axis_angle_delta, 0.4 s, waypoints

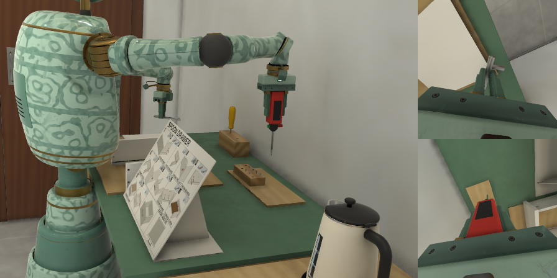R 547 -388 317, 3 -1 -100, -97 25 -4, 42. L 529 427 108, -3 -4 -100, 77 63 -5, 11. Base. Camera -384 -1542 644, 49 82 -28, 87 -50 7

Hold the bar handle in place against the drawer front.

right position: -0.1 -0.2 0.1; rotation: 0.81 -0.58 -0.08 0.2; gripper: 3.2
left position: -0.1 -0.2 0.2; rotation: 0.94 -0.31 -0.13 0.2; gripper: 0.0
base: 0.3 1.7 3.9
